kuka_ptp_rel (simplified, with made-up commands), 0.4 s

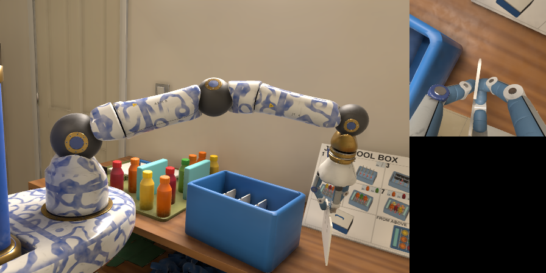R joints 38 68 -55 49 65 85 19, 455 -501 162, 23 11 -97, -11 -98 -14, 0, tips 0 -10 146, 8 2 145, -1 6 144. Torso joints 584. Base. Camera -398 -620 493, 84 51 -20, 53 -85 6

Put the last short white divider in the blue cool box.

PTP_REL {A1 0.59, A2 3.98, A3 2.36, A4 0.16, A5 0.47, A6 -3.62, A7 -0.64}
GRIP(30.2)
